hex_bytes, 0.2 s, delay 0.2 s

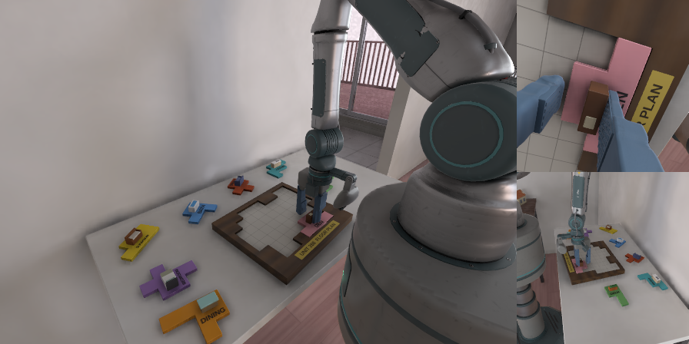R 171 507 638, 0 100 0, 72 -1 -69, 40. Base. Camera 1331, 0 48 88, 100 0 0

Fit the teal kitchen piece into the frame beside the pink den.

84279E6FC8008008008E1800800800
